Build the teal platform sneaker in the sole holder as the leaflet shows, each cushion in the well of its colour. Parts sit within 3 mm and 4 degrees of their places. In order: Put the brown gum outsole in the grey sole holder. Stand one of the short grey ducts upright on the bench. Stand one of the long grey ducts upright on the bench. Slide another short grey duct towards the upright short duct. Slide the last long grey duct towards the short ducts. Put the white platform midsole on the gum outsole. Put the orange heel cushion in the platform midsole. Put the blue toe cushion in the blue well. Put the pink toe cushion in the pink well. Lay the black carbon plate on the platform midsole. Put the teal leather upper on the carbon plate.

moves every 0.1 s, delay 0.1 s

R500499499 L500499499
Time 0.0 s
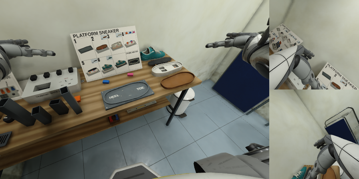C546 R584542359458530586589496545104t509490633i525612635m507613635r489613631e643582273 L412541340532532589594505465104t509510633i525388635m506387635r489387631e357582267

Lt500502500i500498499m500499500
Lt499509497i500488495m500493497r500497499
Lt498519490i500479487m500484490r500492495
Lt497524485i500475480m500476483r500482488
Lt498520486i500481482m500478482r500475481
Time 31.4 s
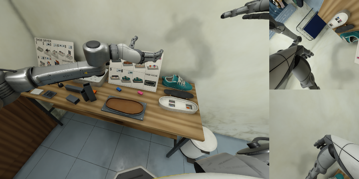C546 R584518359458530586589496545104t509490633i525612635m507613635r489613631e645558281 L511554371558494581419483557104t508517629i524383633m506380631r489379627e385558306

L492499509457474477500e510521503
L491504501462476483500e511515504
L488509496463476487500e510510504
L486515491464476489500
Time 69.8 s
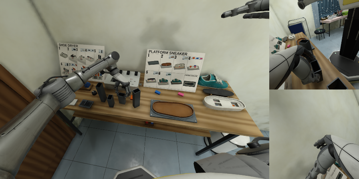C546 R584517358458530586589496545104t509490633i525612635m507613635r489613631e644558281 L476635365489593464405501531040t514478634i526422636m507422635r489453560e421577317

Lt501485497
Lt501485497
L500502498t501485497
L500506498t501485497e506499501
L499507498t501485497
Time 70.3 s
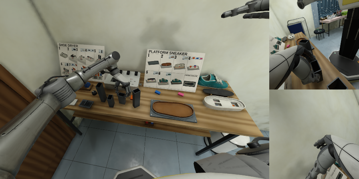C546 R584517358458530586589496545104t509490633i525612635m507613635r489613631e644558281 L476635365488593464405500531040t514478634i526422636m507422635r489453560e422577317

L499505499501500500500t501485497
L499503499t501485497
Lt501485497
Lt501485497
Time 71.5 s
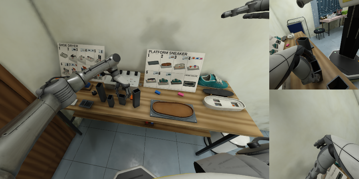C546 R584517359458530586589496545104t509490633i525612635m507613635r489613631e644558281 L476638365488593465405500531040t514478634i526422636m507422635r489453560e422577317

Lt501485497
Lt501489499i499506499m500505499
Lt500496500i500502500m500502500
Lt500501500i500499500m500499500
hold
Li500499500m500499500
Lt500501500i500499500m500499500
Lt500503500i500497500m500497500
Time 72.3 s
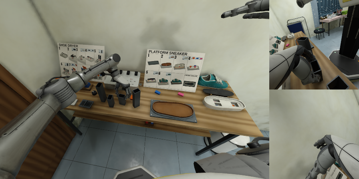C546 R584517359458530586589496545104t509490633i525612635m507613635r489613631e644558281 L475639365488593464405500531043t514480634i526421636m507421635r489453560e422577317

Lt499507500i500492500m500493500r500501503
Lt499506500m500493500r500501506
Lt500503500r500501506
Lr500501506
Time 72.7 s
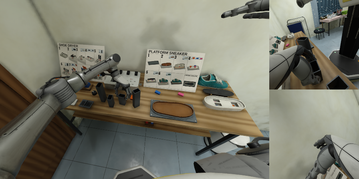C546 R584517358458530586589496545104t509490633i525612635m507613635r489613631e644558281 L476639365488593464405500531055t513485634i526414636m507415635r489454563e422577317

Li499500500r500502505
L499497498r500502504
L499491498
L500483498
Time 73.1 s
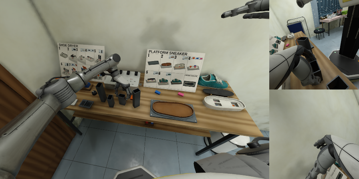C546 R584517358458530586589496545104t509490633i525612635m507613635r489613631e644558281 L475638365488593464405500531057t513486634i525413636m507413635r489456570e421577317

L500477498500499500500
L500472498500497500500
L500465498500492500500
L501459498500486500500e476484498
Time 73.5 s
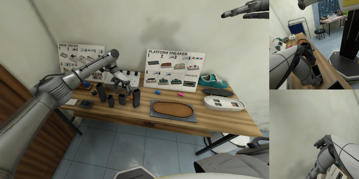C546 R584517358458530586589496545104t509490633i525612635m507613635r489613631e644558281 L476630364489593464404500529057t513486634i525413636m507413635r489457571e418574317

L503459498500483500500e474484496
L506462497500481499500e476487496
L510471496499480499500e480493495
L514480495498481499500e485496495
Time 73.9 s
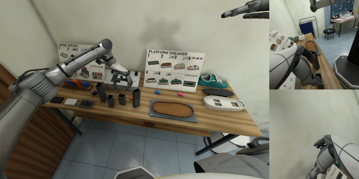C546 R584517359458530586589496545104t509490633i525612635m507613635r489613631e644558281 L479611364498593463400499502057t513486634i525413636m507413635r489457571e404567314

L519490494498481499500e488500495
L522497494499481499500
L523501493499481499500
L523504493498481499500
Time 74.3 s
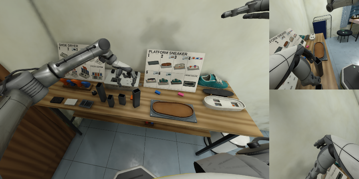C546 R584517359458530586589496545104t509490633i525612635m507613635r489613631e644558281 L487607362508592462403499477057t513486634i525413636m507413635r489457571e400567313

L521504493498483498500
L519504494499486498500
L514503495500490499500
L510502496500493499500
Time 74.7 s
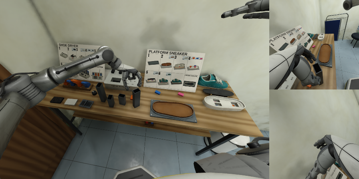C546 R584517359458530586589496545104t509490633i525612635m507613635r489613631e644558281 L497609360519591463412499452057t513486634i525413636m507413635r489457571e397569311

L505501497500496499500
hold
hold
L499499499
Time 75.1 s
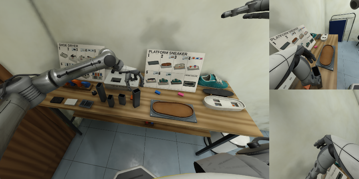C546 R584517359458530586589496545104t509490633i525612635m507613635r489613631e644558281 L499610359522591464414500448057t513486634i525413636m507413635r489457571e397570311

hold
hold
L499505499500498500500
L499511499500497500500
L498514499500497500500
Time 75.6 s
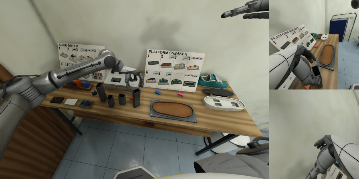C546 R584517359458530586589496545104t509490633i525612635m507613635r489613631e644558281 L499612360523590464416500446057t513486634i525413636m507413635r489457571e397571310

L498514500501497500500
L499513500e500506498
L499512499500499500500e501504499
L499510499500499500500
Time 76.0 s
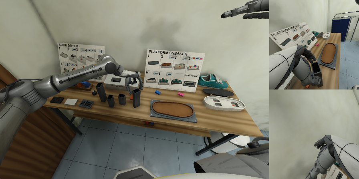C546 R584517359458530586589496545104t509490633i525612635m507613635r489613631e644558281 L499618360524591465417500444057t513486634i525413636m507413635r489457571e397574309

L499509499
hold
hold
hold
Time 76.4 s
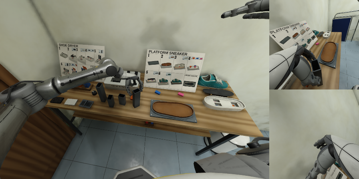C546 R584517359458530586589496545104t509490633i525612635m507613635r489613631e644558281 L499621360524591465418500443057t513486634i525413636m507413635r489457571e397575309

hold
Lt500498500i500502500m500502500
Lt501495500i500505500m500505500
Lm500505500
Lt501496500i500505500m500505500
Lt501496500i500505500m500505500
Li500506500m500505500
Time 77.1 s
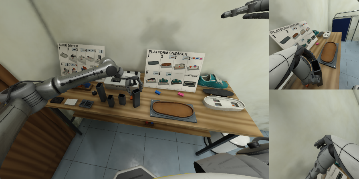C546 R584517359458530586589496545104t509490633i525612635m507613635r489613631e644558281 L499621360524591465418500443046t513481634i525419636m507419635r489457571e397575309

Lt501496500i500506500m500505500
Lt500501500i500506500m500499500
Lt500495499i500502499m500502499
Lt501489498i500503498m500504498r500499497
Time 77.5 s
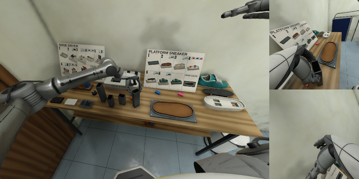C546 R584517359458530586589496545104t509490633i525612635m507613635r489613631e644558281 L499621360524591465418500443042t513480634i525423636m507422636r489457571e397575309

Lt501483497i499505498m500507498r500500497
L499494498500499500500t501485498r500500497
L499489498500498500500t501486498i499507499r500500497
L497490498500496500500t501487498m499507498r500500497
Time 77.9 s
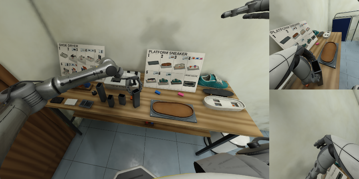C546 R584517359458530586589496545104t509490633i525612635m507613635r489613631e644558281 L499620360524591465418500443040t514478634i525423635m507422635r489456568e396575309

L496495497500494500500t501487498r500500497
L495498497500493500500t501487498r500499497
L496499497500492500500t501486498r500499497
L496499497500492500500t501486498r500499497
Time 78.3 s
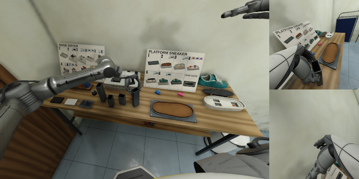C546 R584517359458530586589496545104t509490633i525612635m507613635r489613631e644558281 L498618360526591467423500437040t514478634i525423635m506422635r489456564e393574308

L496499497500493500500t501486498
L496500497500493500500t501486497r500499498
L496500496500493499500t501486497
L496499497501492499500t501486497r500498499
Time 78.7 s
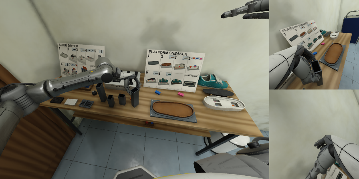C546 R584517359458530586589496545104t509490633i525612635m507613635r489613631e644558281 L496618359530591471431499427040t514478634i525423635m506422635r489455561e389576305

L496499497501492500500t500486498
L496500496500493500500t500486498e496502497
L496499496500493500500t500486498
L496498497500493500500t500486497
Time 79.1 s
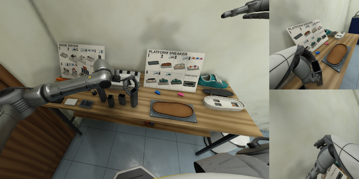C546 R584517359458530586589496545104t509490633i525612635m507613635r489613631e644558281 L495618358533591474439500421040t514478634i525423635m506422635r489453560e387577303

L495499497500492500500t500486497
L496500497500492500500t500486497
L496500497500493500500t500486497
L496499497500493500500t500486498
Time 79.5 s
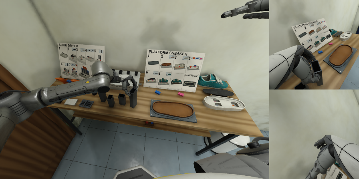C546 R584517359458530586589496545104t509490633i525612635m507613635r489613631e644558281 L494618358536591478449500414040t514478634i525423635m506422635r489453560e386579301

L496499496500493500500t500486498
L496499496500492500500t500486498
L496499497501492500500t500486497
L496500497500493500500t500486497m500507499
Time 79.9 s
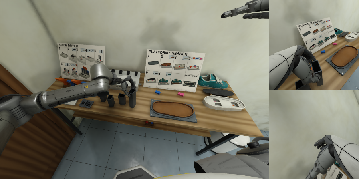C546 R584517359458530586589496545104t509490633i525612635m507613635r489613631e644558281 L492618357538591482459500409040t514478634i525423635m506422635r489453560e385583299

L497500497500493500500t500486497
L497499497500493500500t500486497
L496499496500493500500t500486497m500507498
L496499496500492500500t500486497
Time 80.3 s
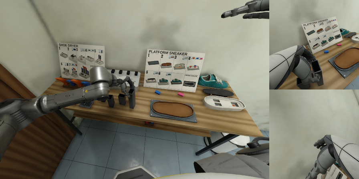C546 R584517359458530586589496545104t509490633i525612635m507613635r489613631e644558281 L491618357540591487469500405040t514478634i525423635m507422636r489453560e384586297

L496499497501492500500t500486497
L496499497501493500500t499486497
L496499497500493500500t499486497
L496499497500492500500t499486497
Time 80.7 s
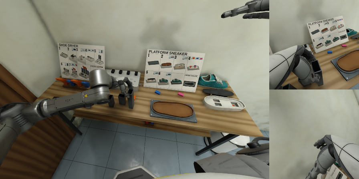C546 R584517359458530586589496545104t509490633i525612635m507613635r489613631e644558281 L490618356541591492480500402040t514478634i525423635m507422635r489453560e384590296

L496499497500492500500t499486497
L497500497500493500500t499486497e502502500
L498500497500495500500t499486497
L498499498500497500500t499486498
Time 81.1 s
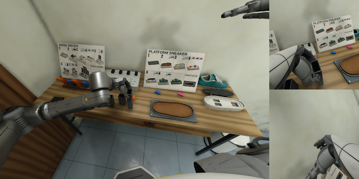C546 R584517359458530586589496545104t509490633i525612635m507613635r489613631e644558281 L488618355542591497491500400040t514478634i525423635m507422635r489453560e385592295

Lt499486498
Lt499486498
Lt499486497
Lt499486497
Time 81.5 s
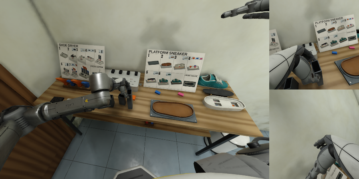C546 R584517359458530586589496545104t509490633i525612635m507613635r489613631e644558281 L488618355542591498494500400040t514479634i525423635m507422635r489453560e385592295

L500503500500501501500t499486497
L500506501499502502500t499486497
L499506500t499486497
L499504499t499486497
L499502499t499486497
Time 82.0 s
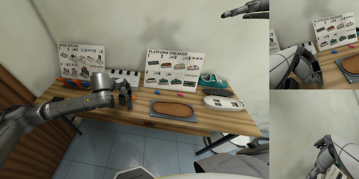C546 R584517359458530586589496545104t509490633i525612635m507613635r489613631e644558281 L488620356540591496492499400040t514478634i525423635m507422635r489453560e386592295

Lt499486497
Lt499486497
Lt499486497
Lt499490498i500505499m500505498
Lt500496500i500502500m500502500
Lt500501500i500499500m500499500
hold
